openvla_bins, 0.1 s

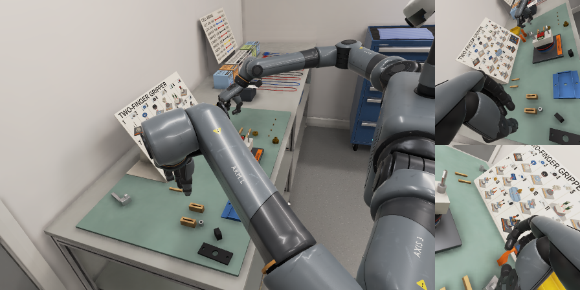R 50 -127 1166, 4 84 54, -97 17 -18, 12, tips 17 27 108, 26 66 109, 6 44 74, -13 40 66. L -70 91 612, 9 83 55, 27 52 -81, 12, tips 17 -32 123, 25 -62 125, 6 -61 124, -13 -40 66. Base. Camera 660, -9 -83 -55

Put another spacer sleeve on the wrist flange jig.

131 123 142 130 149 141 32 128 128 128 128 128 128 128 128 128 128 128 128 128 128 128 128 128 128 33 128 128 128 128 128 128 128 128 128 128 128 128 128 128 128
